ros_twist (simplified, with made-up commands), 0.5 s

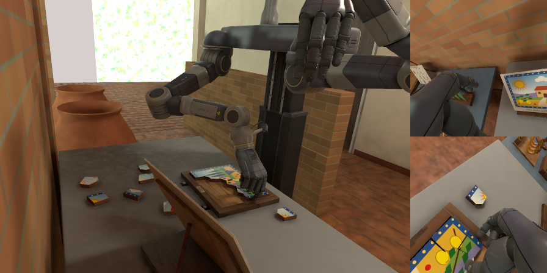R 223 168 41, -1 -20 -98, 5 98 -20, 28, tips 15 17 124, 15 76 126, 7 44 74, -10 40 66, -21 39 59. L 402 411 442, 0 0 -100, -87 -50 0, 96, tips 15 12 123, 21 -106 124, 4 -106 125, -13 -107 122, -28 -104 102. Base. Camera 829 689 475, -59 -74 -32, -79 61 6

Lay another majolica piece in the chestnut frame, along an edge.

right_twist: {linear: {x: -0.015, y: 0.054, z: 0.040}, angular: {x: 0.08, y: 0.02, z: 0.66}}
right_gripper: {position: 0.040}
right_thumb: {thumb_x: 0.000, thumb_y: 0.000, thumb_z: 0.000}
right_index: {index_x: 0.000, index_y: 0.000, index_z: 0.000}
right_middle: {middle_x: 0.000, middle_y: 0.000, middle_z: 0.000}
right_ring: {ring_x: 0.000, ring_y: 0.000, ring_z: 0.000}
right_little: {little_x: 0.000, little_y: 0.000, little_z: 0.000}
left_twist: {linear: {x: 0.000, y: 0.000, z: 0.000}, angular: {x: 0.00, y: 0.00, z: 0.00}}
left_gripper: {position: 0.096}
left_thumb: {thumb_x: 0.000, thumb_y: 0.000, thumb_z: 0.000}
left_index: {index_x: 0.000, index_y: 0.000, index_z: 0.000}
left_middle: {middle_x: 0.000, middle_y: 0.000, middle_z: 0.000}
left_ring: {ring_x: 0.000, ring_y: 0.000, ring_z: 0.000}
left_little: {little_x: 0.000, little_y: 0.000, little_z: 0.000}
cmd_vel: {linear: {x: 0.000, y: 0.000}, angular: {z: 0.000}}
